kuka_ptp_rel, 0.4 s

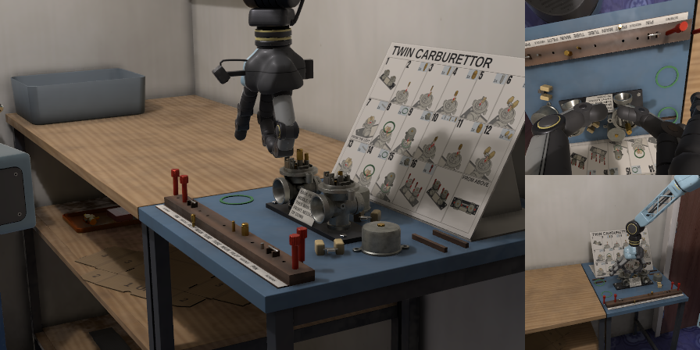R joints 2 39 20 102 -19 42 -38, 712 154 917, 1 0 -100, 38 92 0, 13, tips 0 -19 158, 30 124 157, 0 17 160, -30 120 161. Torso joints 511. Base. Camera -172 -953 1232, 59 77 -24, 79 -62 -3

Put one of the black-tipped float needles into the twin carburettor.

PTP_REL {A1 -1.99, A2 -3.06, A3 -4.63, A4 12.54, A5 1.46, A6 -10.37, A7 11.33}
GRIP(13.4)
SET_ring({ring_x 0.0, ring_y -2.0, ring_z 1.6})
